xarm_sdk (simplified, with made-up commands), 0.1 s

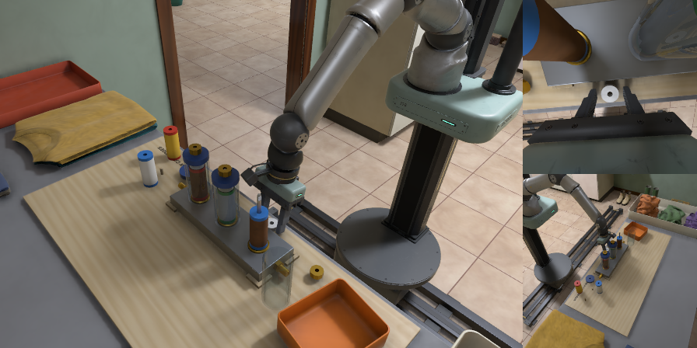R 702 -1 28, 17 -1 -99, -3 -100 0, 47. Base. Camera 1178 445 688, -55 -56 -63, -72 69 1
arm.set_servo_cartesian([701.9, -1.2, 28.2, 179.9, -9.9, -1.6])
arm.set_gripper_position(363)
base.move(0.0, 0.0, 0.0)

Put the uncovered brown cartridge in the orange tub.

arm.set_servo_cartesian([703.9, -0.5, 59.2, 179.9, -10.6, -1.6])
arm.set_gripper_position(409)
